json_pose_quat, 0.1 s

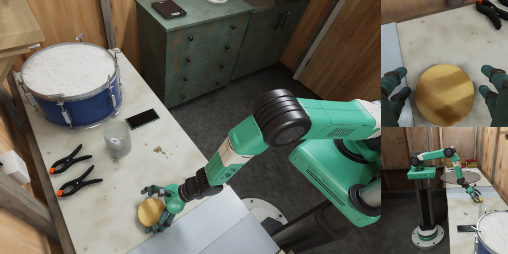R 303 627 39, 27 68 -68, 93 -36 0, 116, tips 18 -66 146, 18 66 146, -18 66 147, -18 -66 147. Camera 72 731 842, 45 -43 -78, -57 -82 12
{"arm": {"position": [0.303, 0.627, 0.039], "rotation": [0.226, -0.756, -0.517, -0.331], "gripper": 0.116, "thumb": [0.018, -0.066, 0.146], "index": [0.018, 0.066, 0.146], "middle": [-0.018, 0.066, 0.147], "ring": [-0.018, -0.066, 0.147]}}

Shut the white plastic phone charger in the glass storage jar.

{"arm": {"position": [0.303, 0.627, 0.035], "thumb": [0.018, -0.067, 0.147], "index": [0.018, 0.066, 0.147], "ring": [-0.018, -0.066, 0.146]}}
